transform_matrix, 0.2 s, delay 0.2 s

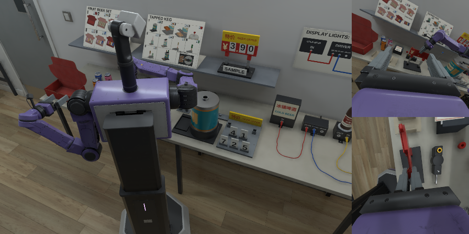R 527 111 991, 13 31 -94, 93 -36 0, 11. L 245 428 1155, 90 -43 -7, -40 -89 21, 94. Base. Camera -895 -188 1977, 75 0 -66, -4 -100 -4
right matrix: 0.343 0.931 0.126 0.527 0.876 -0.365 0.315 0.111 0.339 0.003 -0.941 0.991; gripper: 0.011
left matrix: 0.149 -0.405 0.902 0.245 0.157 -0.891 -0.426 0.428 0.976 0.205 -0.069 1.155; gripper: 0.094
base: 0.000 0.000 0.000

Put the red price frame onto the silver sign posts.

right matrix: 0.350 0.928 0.129 0.525 0.873 -0.373 0.314 0.112 0.339 0.003 -0.941 0.974; gripper: 0.000
left matrix: 0.148 -0.405 0.902 0.245 0.157 -0.891 -0.426 0.428 0.976 0.205 -0.069 1.155
